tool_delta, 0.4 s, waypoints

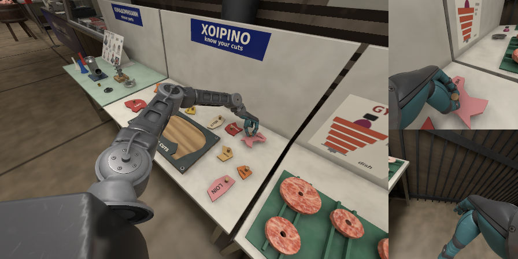R 246 408 -442, 14 98 14, 33 9 -94, 96, tips 15 -12 123, 21 106 124, 4 106 125, -13 107 122. L 318 610 553, 8 90 -42, -98 0 -19, 9, tips 15 -32 125, 24 -56 126, 7 -56 125, -10 -40 59. Base. Head 83 46. Camera 654, 0 72 69, 100 0 0

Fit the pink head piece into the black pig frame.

R500500500 L508500482500500500491t502487496i498508497m499505497r500499497 B500500500 E499500
